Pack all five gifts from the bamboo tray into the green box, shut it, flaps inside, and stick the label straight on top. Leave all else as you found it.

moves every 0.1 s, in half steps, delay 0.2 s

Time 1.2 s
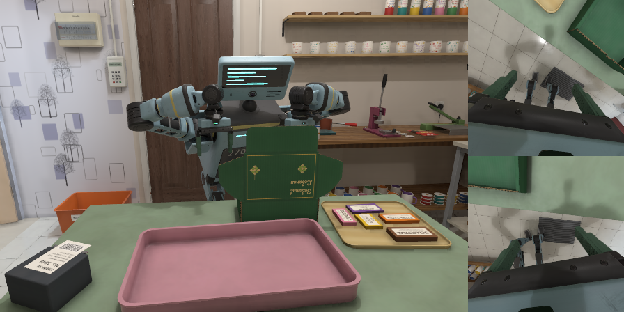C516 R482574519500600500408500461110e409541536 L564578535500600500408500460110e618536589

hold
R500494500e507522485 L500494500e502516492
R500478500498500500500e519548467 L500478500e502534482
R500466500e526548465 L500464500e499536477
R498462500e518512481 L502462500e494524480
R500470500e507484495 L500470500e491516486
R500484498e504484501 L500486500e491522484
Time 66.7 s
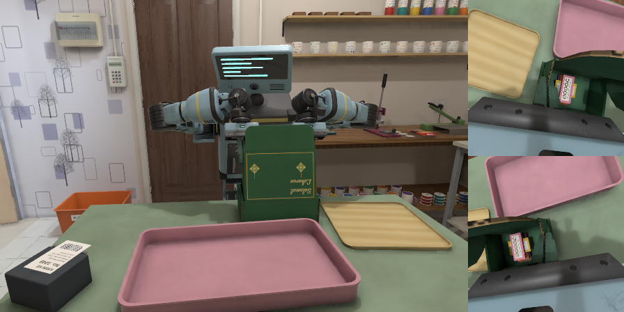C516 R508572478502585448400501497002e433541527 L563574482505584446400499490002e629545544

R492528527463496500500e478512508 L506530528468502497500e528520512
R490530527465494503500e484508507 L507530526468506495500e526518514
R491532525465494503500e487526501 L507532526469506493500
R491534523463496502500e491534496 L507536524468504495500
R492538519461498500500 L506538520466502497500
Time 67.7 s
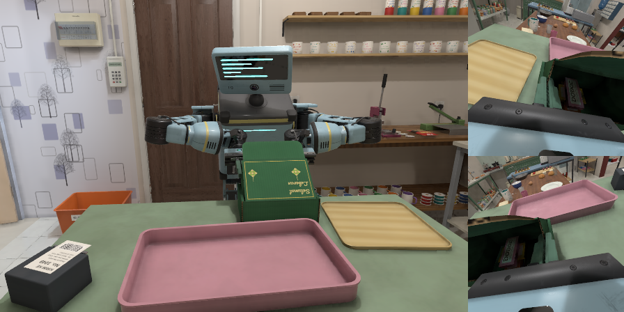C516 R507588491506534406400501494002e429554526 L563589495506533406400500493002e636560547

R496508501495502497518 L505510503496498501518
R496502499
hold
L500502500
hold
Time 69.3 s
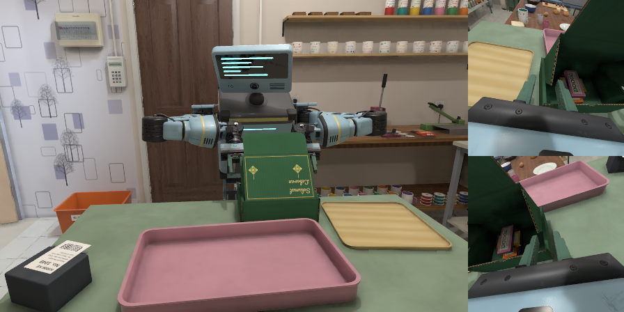C516 R501587499505555417400503495030e422552530 L566586498492545411401506512040e646552556

R450476467525478481530 L502454500494534489500
R469478453528482482500 L504456501494534489500
R486482440532486484500 L504458501494534491500
R501486429535490487500 L504462501492534490500
R512488425537492489500 L504466501492534490500
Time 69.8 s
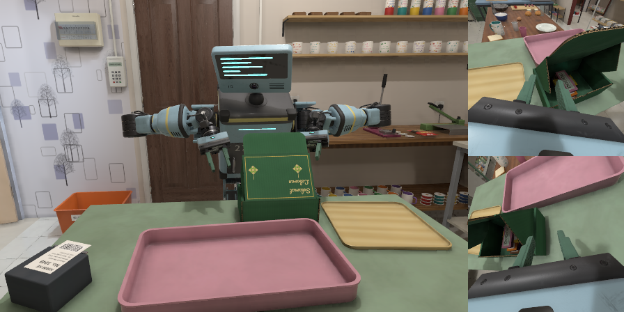C516 R489581491530570435405522479052e398552549 L566574498470544416411517541040e656547569

R517490422537494491500 L502468502490536490500e516486538
R517490422537494491500e565488444 L502470502490534492500e511484533
R518492426537496491500 L502472502490532492500
R521492431534496493500 L502476502489530494500
R535502440531496496500 L502482500487530493500
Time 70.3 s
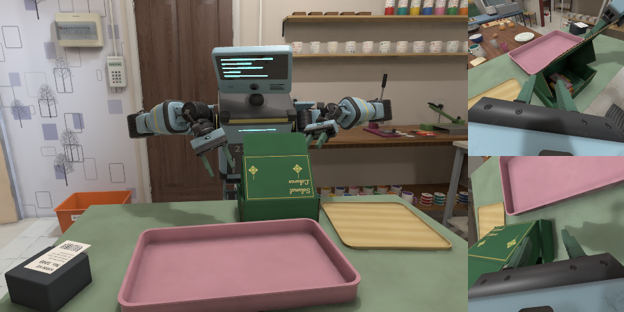C516 R492577471542584465409538482060e410550538 L567565499448542426430529565040e661544580

R550510447529496498500 L502484500487528493500e506508509
R568522461526498502500 L500484502487528495500e503514503
R584536481519498506500 L500488502487530495500
R595546498512500509500 L500488502485532495500
R597550504510500510500 L500488502483534494500
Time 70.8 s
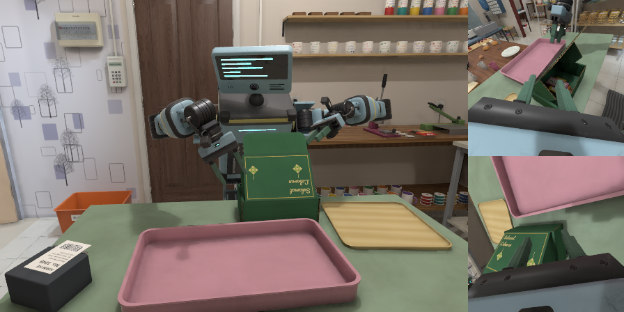C516 R503578457546589492411545491060e437549524 L567560499432539438452540578040e663544583

R591546507508500510500 L500488502483534494500
R574536506507500508500e578502498 L501488504484534497500
R550524505503500505500 L501488504484534497500
R524510501 L499488504485532495500
L497492503487524495500
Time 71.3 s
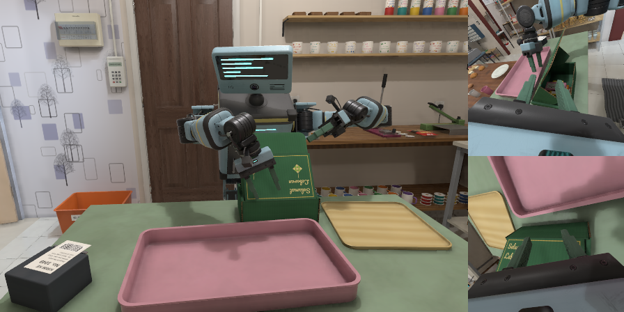C516 R527590458538592502408538494060e462551520 L567557500417535456479553582040e663551581

R498500500500500500500 L498496502492512498500
hold
R500498500
hold
hold
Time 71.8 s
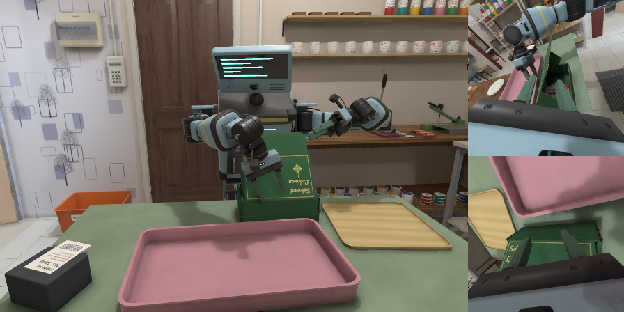C516 R530592459537593502407537494060e466551520 L567555501411534468494560580040e662554577

hold
L481510492500502500494
L462520486e484496470
L453522482
L458516485
L477510493
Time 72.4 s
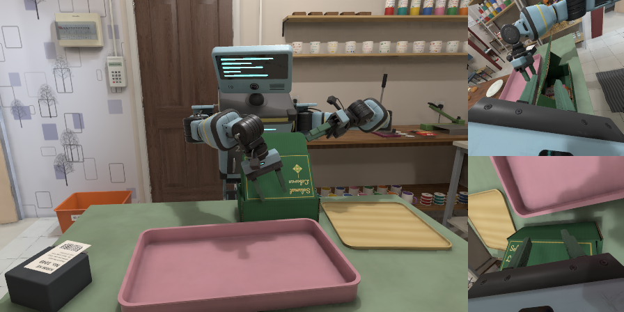C516 R530591459537593502407537494060e466551520 L563557499411534469495560580034e660554574

L492504498
hold
L500500500500500500466
hold
hold
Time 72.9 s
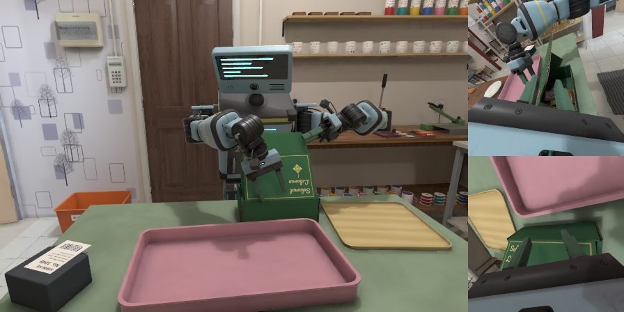C516 R530591459537593502407537494060e466551520 L557559497411534469495560580034e657554570

hold
hold
hold
L501506506486500499500
L499510512472500498500
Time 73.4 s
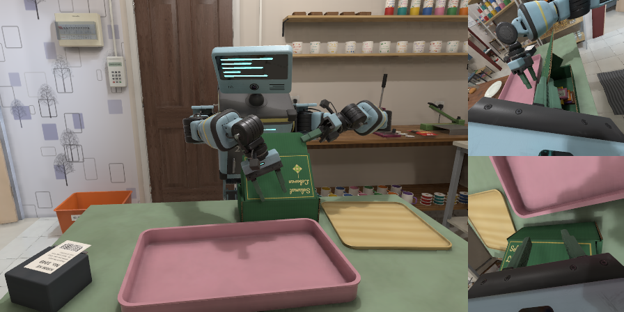C516 R530591458537593502407537494060e466551520 L557559497411534469495561579002e657554570

L501514515465500499500
L501514513464500498500
L500514510464500498500e510516519
L500514508464498498500
L500516508464498498500
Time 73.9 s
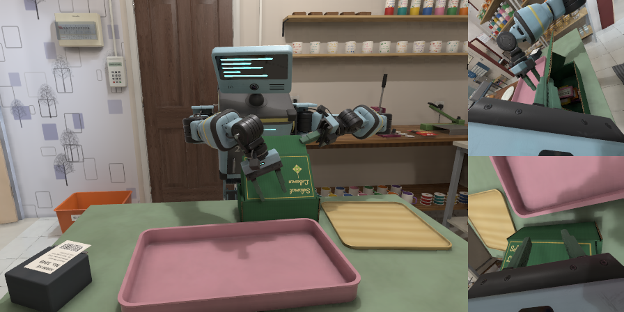C516 R530591459537593502407537494060e466551520 L557562500412527462496577564002e660558574

L501516506462498498500
L501516504462498498500
L501516504462498498500
L501516504464498498500
L502516502464500498500
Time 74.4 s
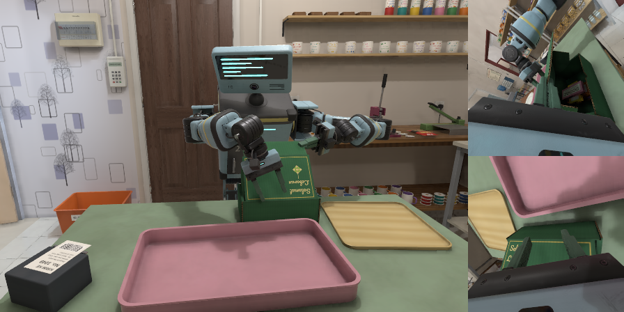C516 R530591459537593502407537494060e466551520 L557566502412515455498594535002e662565578

L500516502462500498500e496556509
L500516502462500498500
L500516500464498498500
L500516498464498498500
L500516498462498498500
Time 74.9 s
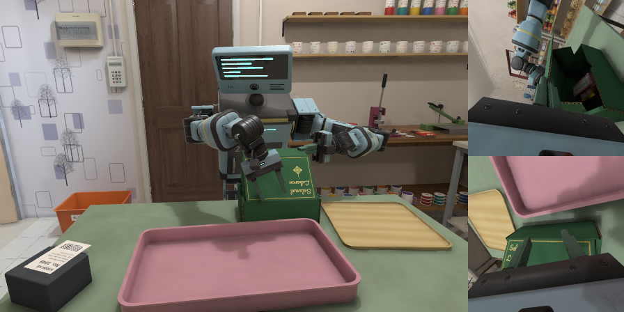C516 R530592458537593502407537494060e466551520 L557570503412501452500600502002e661578581

L500516498462500498500e460602516
L501516496463498500500e447608517
L501516494463498500500e439604518
L501514496465500499500e425602515
L501510496469500500500e399612513
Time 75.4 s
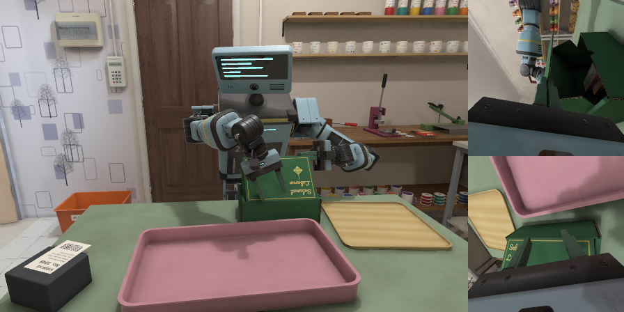C516 R530591458537593502407537494060e466551520 L557575503412488454502595470002e653602585

L500504498491498502500e420580510
L500492500518498504500e484516501
L499482504534500503500e533468491
L499478504536500504500
L497478503536502504500
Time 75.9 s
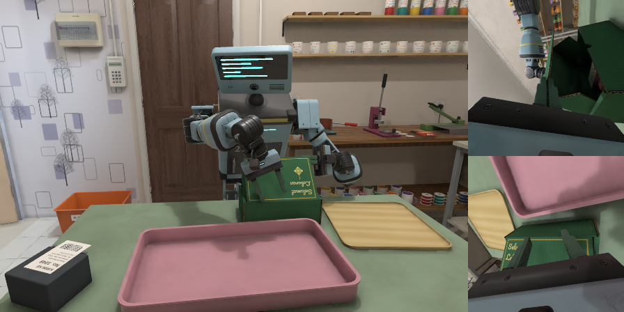C516 R530591458537593502407537494060e466551520 L557576502412483456503591459002e637621587

L498478502536502502500
L498478502536502502500
L500480500536500504500
L500480500534502503500
L500482500530502502532
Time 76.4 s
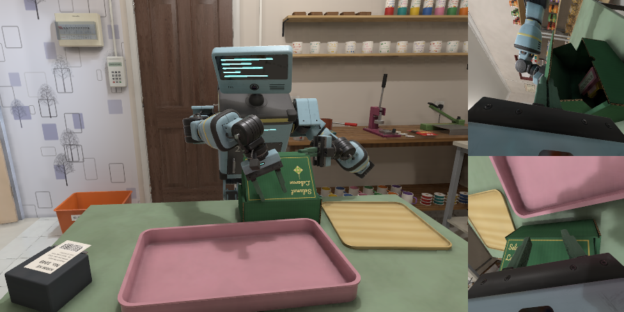C516 R530591458537593502407537494060e466551520 L557571502413499452501600496002e650605582

L500488498520500500500
L500496500508500500500
L500500500
hold
hold
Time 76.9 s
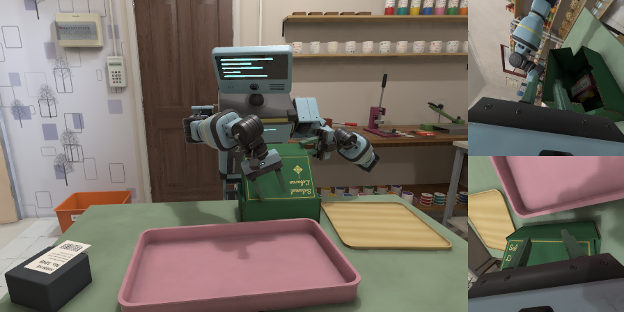C516 R530591459537593502407537494060e466551520 L557568502412507452500599516034e651600579

L488498508510498490500
L476496515521496478500
L473494519526494475500
L476496517528494475526
L477492513531492480500
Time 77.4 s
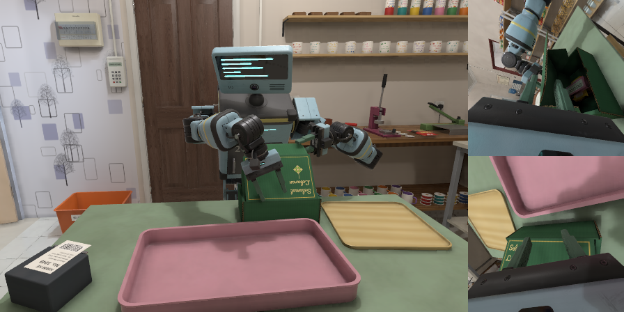C516 R530591459537593502407537494060e466551520 L554567504415520452509596525034e652595575

L479486510532488486500
L480480506533486491500
L481478502534486495500
L481478502535484497500
L483478503535484499500
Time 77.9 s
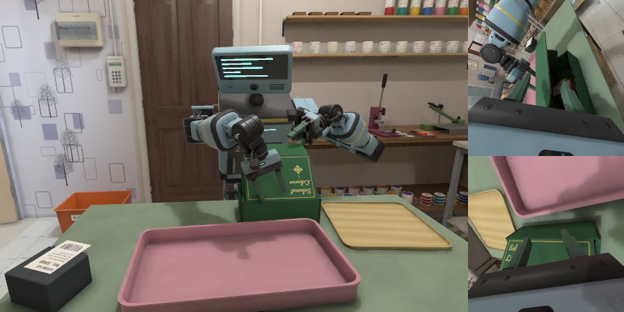C516 R530591459537593502407537494060e466551520 L549563506424545453517583553060e648584562

L481478502535484499500
L480478500533484497500
L481482494532484495500
L478486489532484495508
L475490482532482493500
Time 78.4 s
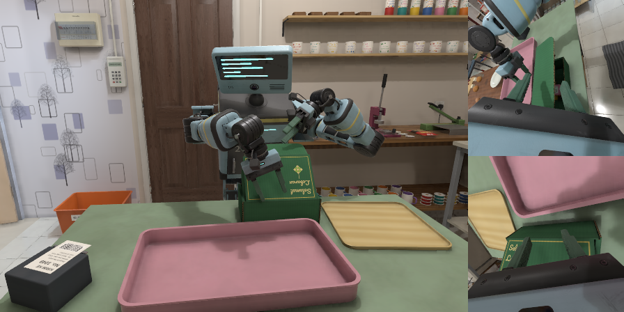C516 R530591459537593502407537494060e466551520 L544557506432560458507562578060e639573551

L473496474529482488500
L471506461526480485500
L469516453522480482500
L472520451516484481500
L479520457510488484500
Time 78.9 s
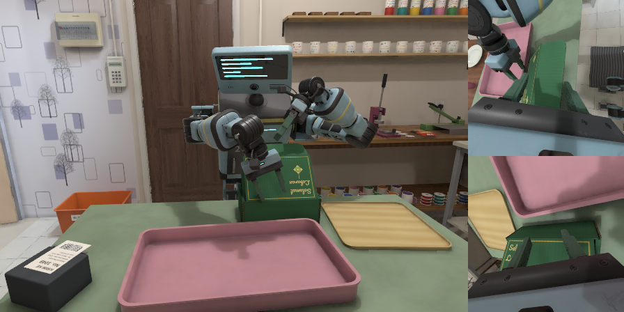C516 R530591459537593502407537494060e466551520 L537557499445576466497538592068e626562541

L489512473504494491500
L496504491
hold
L500500500500500500500
hold
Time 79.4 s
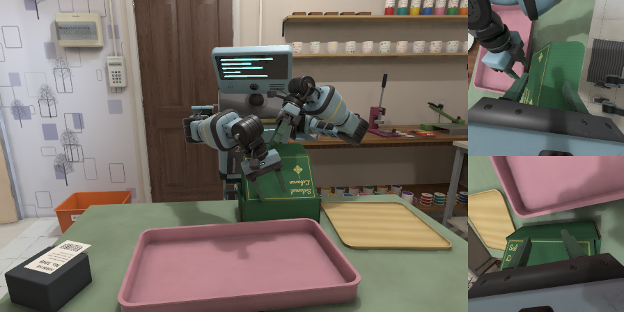C516 R530591459537593502407537494060e466551520 L533560491455584468494532594068e616557536

hold
R502514500 L501512506498500500500
R503530503 L499524512
R503538505 L501530515496498499500
R501536504500498500500 L501528515
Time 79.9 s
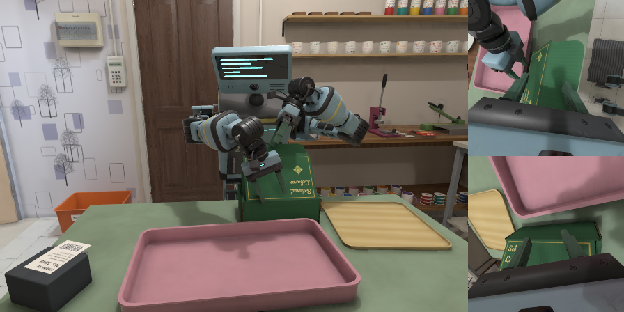C516 R530593459537593502407537494060e466552520 L533562492455583468494533594068e616557536

R501532504 L501528515496500501500
R501528506 L499528514496500501500
R500524508 L499530512494500499500
R500518510 L501530506490500498500
R500512508 L500532502488500497500
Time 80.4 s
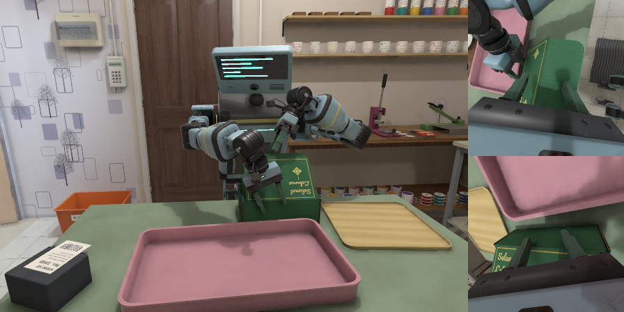C516 R531602460537593503407537493060e463557520 L533569496455582464493537593068e620563538

L500532498488500499500e513516507
L500530490490500500500e513514507
L501530484
L503528478
L502526474504500501500
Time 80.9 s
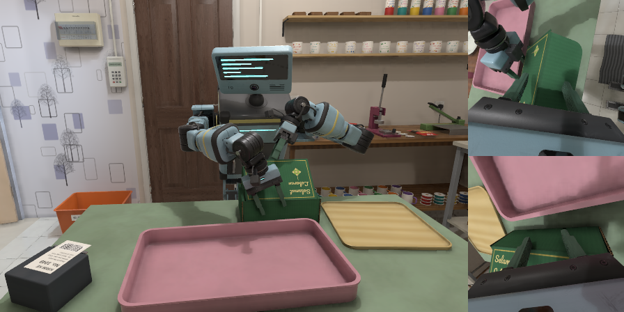C516 R531604461537593502407537494060e461559519 L533577496456579457493545589068e623567539

L502526474508500500500
L503526478515500499500
L502528482520500500500
L501528486524500501500
L502530492516500501500
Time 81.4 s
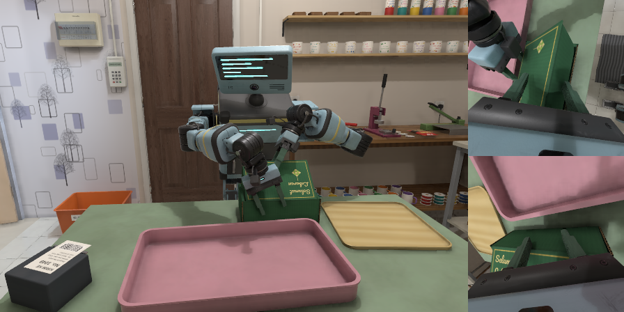C516 R531604461537593502407537494060e461558519 L533584491456582464494537593068e622571539

L500528500
L500526508492498498500
L499522512486498499500
L500516510490500500500
hold
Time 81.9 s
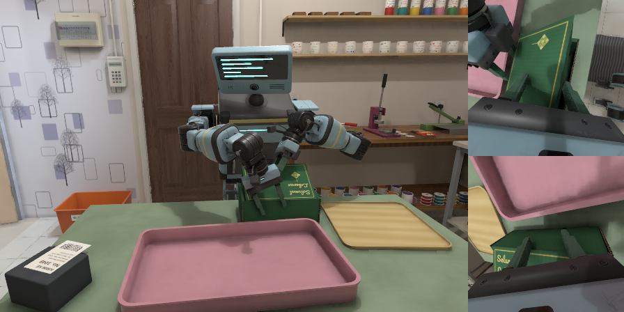C516 R531604461537593502407537494060e461558519 L533590491455584469493531595069e621574539

hold
L500502502
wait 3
R500500498
hold
hold
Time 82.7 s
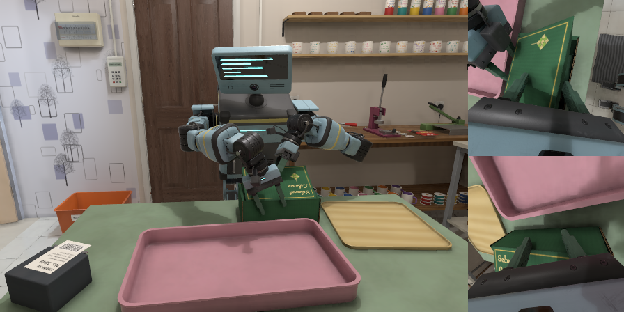C516 R531604461537593503407537493060e461559519 L533591492455583466493535594069e623576540

hold
L498508508500500498511
R500496500 L499514516498500500500
R499470496 L498518520498500500500
R498444489500500500470 L496518520498502500510
R492438490495492505500e515458505 L495522522
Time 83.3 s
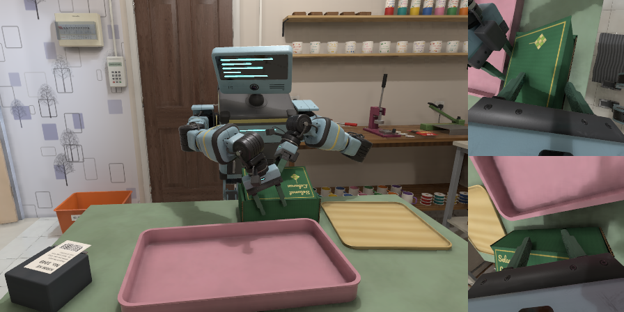C516 R531604461537593503407537493060e462558519 L533593494455582465493536593080e623576541

R485450493490482508500 L497524522504500499500
R480466496485474511500 L498528518508500500500
R477486501483470513500 L499530514510502500500
R475492501483468515500 L498528510510502500500
R475494501483468515500 L499522506508500500500
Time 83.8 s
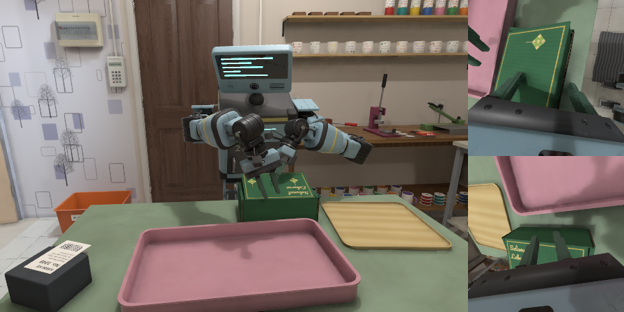C516 R528591459533595501407532480030e464550520 L532598498456582465493536593091e625579543

R477492501483470513500 L499522504506500501500
R477492501483470513500 L500520502506500501500
R477492501483468513500 L500516502
R478494499483468513500e472484504 L500516502e498506500
R478494499483470513500 Le498500498
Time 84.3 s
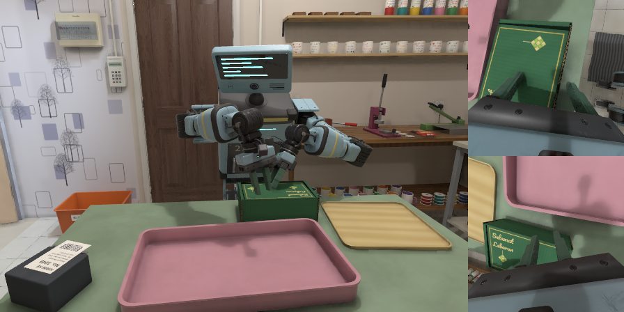C516 R522589460521597492415515450030e459547520 L532602500454583469493532594091e625582544

R477492501483470513500
R478492499483468513500
R478492497483470513500
R478492499483470513500
R480492500483468513500
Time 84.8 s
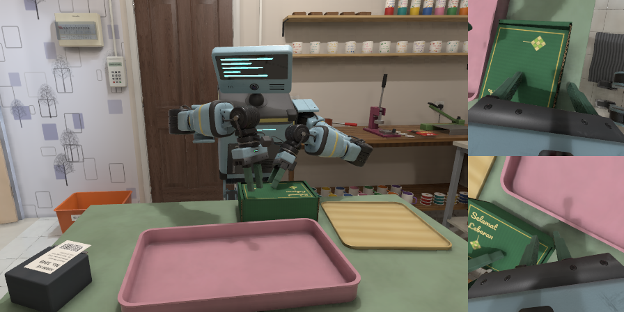C516 R516586460514597481432495426030e451544522 L532602500454583468493533594091e626582544

R480492500483468515500
R480492500483470515500e471484510
R480492500483470513500
R480492500483470513500
R480492498483468513500
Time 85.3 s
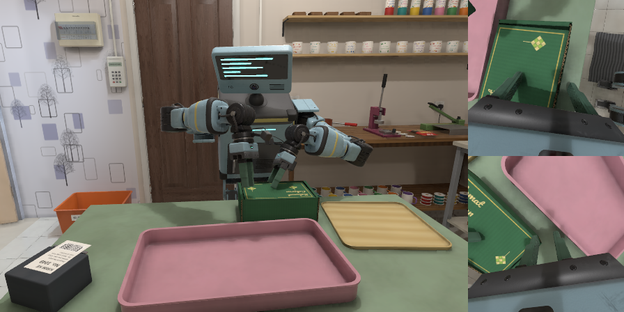C516 R510584460509594468458475413030e443542523 L532602500454583468493533594091e626582544

R480490498483468513500
R480492500483470513500
R482492500483470513500
R482492500483468513500
R482492500483470513500
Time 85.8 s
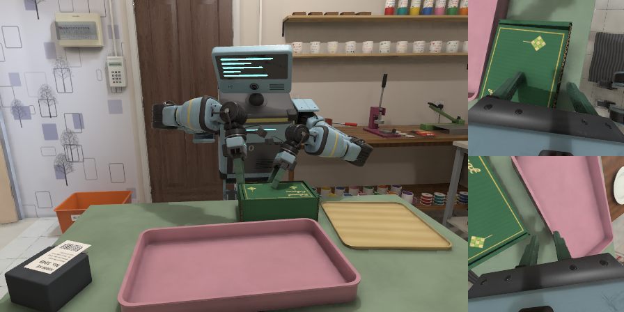C516 R505582460509589455488457411030e435541526 L532602500454583468493533594091e626581544

R482492498483472513500
R484492499485474511500
R490496500492484507500
hold
R502500498
